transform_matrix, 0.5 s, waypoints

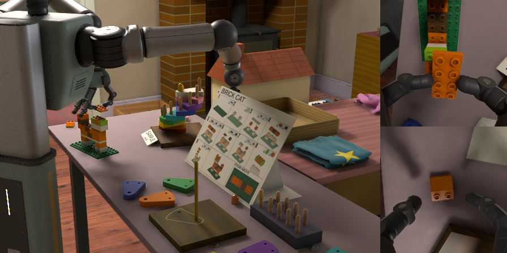R 519 -479 44, -7 3 -100, -89 44 7, 54, tips 0 -37 145, 23 103 129, 0 35 147, -23 100 132. L 318 -40 168, 0 1 -100, 87 -49 0, 25, tips 0 24 129, 23 -90 139, 0 -19 130, -23 -89 140. Base. Camera -1373 -1054 757, 88 34 -32, 36 -93 -1
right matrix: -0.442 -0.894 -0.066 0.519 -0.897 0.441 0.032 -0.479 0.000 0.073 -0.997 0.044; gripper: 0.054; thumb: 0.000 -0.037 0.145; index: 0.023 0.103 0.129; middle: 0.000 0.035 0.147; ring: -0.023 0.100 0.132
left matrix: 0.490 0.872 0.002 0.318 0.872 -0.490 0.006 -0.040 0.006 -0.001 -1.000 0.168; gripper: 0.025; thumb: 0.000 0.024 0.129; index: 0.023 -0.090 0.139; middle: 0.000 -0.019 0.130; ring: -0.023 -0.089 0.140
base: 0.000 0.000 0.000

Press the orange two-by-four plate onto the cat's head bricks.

right matrix: -0.442 -0.894 -0.066 0.520 -0.897 0.441 0.032 -0.478 0.001 0.073 -0.997 0.044; gripper: 0.055; index: 0.023 0.102 0.129; ring: -0.023 0.104 0.128
left matrix: 0.454 0.891 -0.005 0.301 0.891 -0.454 0.006 -0.044 0.003 -0.007 -1.000 0.150; gripper: 0.010; thumb: 0.000 0.022 0.128; index: 0.023 -0.093 0.137; middle: 0.000 -0.016 0.129; ring: -0.023 -0.094 0.136
